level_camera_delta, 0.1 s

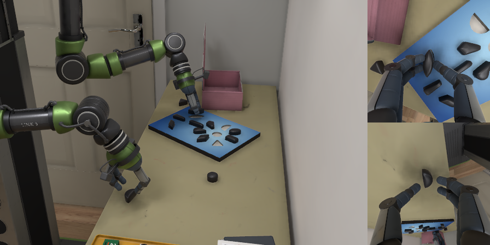R -142 647 898, 2 96 28, -91 -10 39, 32, tips 0 -25 145, 12 24 147, -12 24 146. L 43 639 1352, 30 94 15, 12 12 -99, 15, tips 0 16 145, 12 -16 147, -12 -17 146. Base. Camera 1487, 0 46 89, 100 0 0

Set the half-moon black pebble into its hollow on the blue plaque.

R500511500500500500499t500502500i500499499m500499499 L501510499501500499486t500493498i500506498m500506498 B500500500
